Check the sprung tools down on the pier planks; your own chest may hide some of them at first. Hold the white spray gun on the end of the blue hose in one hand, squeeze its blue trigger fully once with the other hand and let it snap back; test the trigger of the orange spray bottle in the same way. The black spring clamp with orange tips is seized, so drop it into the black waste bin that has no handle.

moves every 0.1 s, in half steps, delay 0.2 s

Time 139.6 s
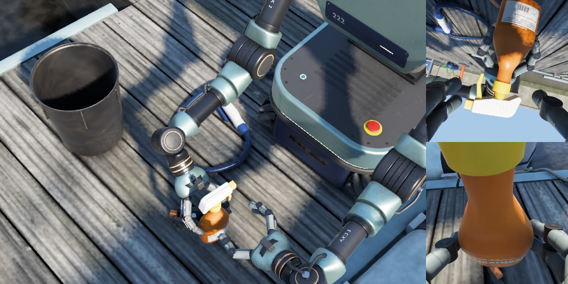C559 R501814381546563438420500440073t500453645i512544646m488544646e528764474 L515785366446538575423512438083t500551645i512450646m488450646e601753380

hold
L500496500498500500500
hold
hold
L487510524
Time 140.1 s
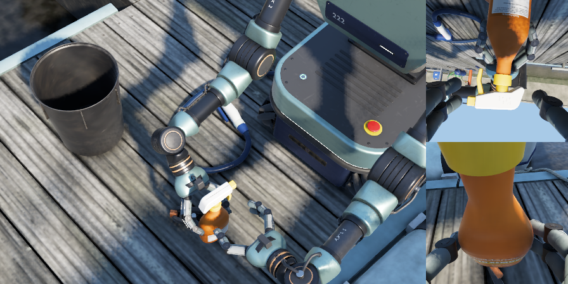C559 R501814381546563438420500440073t500453645i512544646m488544646e528765474 L514783366447538576419505441083t500551645i512450646m488450646e600751379

L471520545502502500500
R500496500 L466522553
L469518549500502500500
L475516543
L479514535
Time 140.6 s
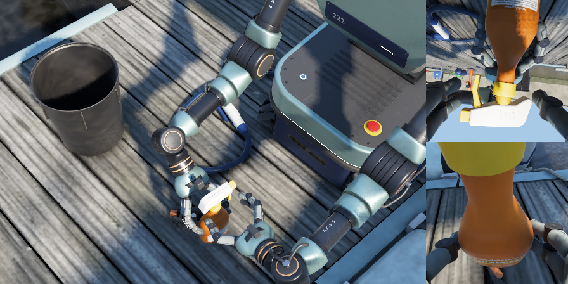C559 R501814381546563438420500440073t500453645i512544646m488544646e528764474 L508788376448537577419506442084t500551645i512450646m488450646e596752385

L487508520
hold
hold
hold
hold
Lt500494500i500505500m500505500
